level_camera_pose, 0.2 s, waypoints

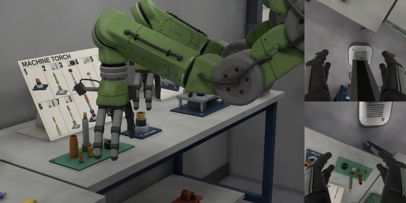R -17 371 1465, 0 100 0, -21 0 -98, 115, tips 18 -66 147, 18 65 147, -18 65 147, -18 -65 147. L -86 375 1088, 0 100 0, 21 0 98, 126, tips 18 74 147, 18 -74 147, -18 -74 147, -18 74 147. Base. Camera 1363, 0 25 97, 100 1 0
R496593616500600500479500402115t500500500i500500500m500500500r500500500 L479594522500600500521500598126t500500500i500500500m500500500r500500500 B500500500

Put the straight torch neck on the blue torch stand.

R484593621500600500479500402098t500508500i500489500m500489500r500511500
